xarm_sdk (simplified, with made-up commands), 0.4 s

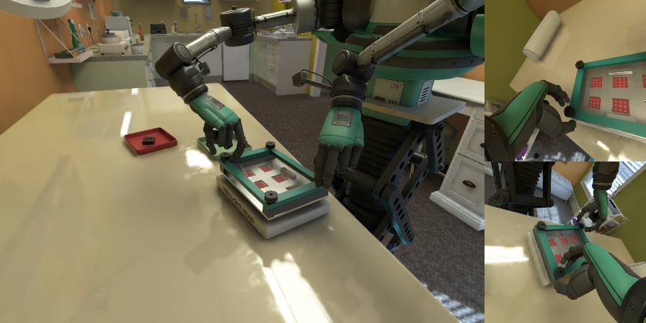R 488 -114 102, 1 0 -100, -57 82 0, 39, tips 16 19 124, 24 73 125, 6 73 125, -10 40 64, -21 39 59. L 370 86 97, -1 0 -100, -84 -55 1, 39, tips 16 -19 124, 23 -73 125, 7 -72 125, -10 -40 66, -22 -40 57. Base. Camera 780 373 380, -51 -72 -47, -82 58 1
right.set_servo_cartesian([487.7, -114.2, 101.5, -179.8, 0.6, -145.2])
right.set_gripper_position(343)
right.move_thumb(15.5, 19.0, 124.4)
right.move_index(23.8, 72.6, 125.1)
right.move_middle(6.2, 72.9, 125.3)
right.move_ring(-9.9, 40.5, 63.9)
right.move_little(-21.1, 38.6, 59.1)
left.set_servo_cartesian([370.2, 86.4, 97.0, 179.7, 0.1, -56.7])
left.set_gripper_position(342)
left.move_thumb(16.0, -19.0, 124.3)
left.move_index(23.4, -72.8, 125.1)
left.move_middle(6.7, -72.4, 125.4)
left.move_ring(-9.7, -40.5, 65.5)
left.move_little(-21.6, -39.6, 57.5)
base.move(0.0, 0.0, 0.0)

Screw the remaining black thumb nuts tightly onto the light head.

right.set_servo_cartesian([488.3, -114.1, 98.7, -179.6, 0.0, -112.8])
right.set_gripper_position(326)
right.move_thumb(14.9, 20.3, 124.2)
right.move_index(23.8, 72.1, 125.1)
right.move_middle(6.2, 72.4, 125.2)
right.move_ring(-9.9, 40.5, 65.9)
right.move_little(-20.7, 38.7, 59.3)
left.set_servo_cartesian([370.6, 87.4, 95.1, 179.7, 0.1, -55.9])
left.set_gripper_position(326)
left.move_thumb(15.3, -20.7, 124.3)
left.move_index(23.6, -72.4, 125.4)
left.move_middle(6.7, -72.2, 125.6)
left.move_ring(-9.7, -40.5, 65.7)
left.move_little(-21.4, -39.8, 58.3)
base.move(-0.1, 0.2, 0.0)
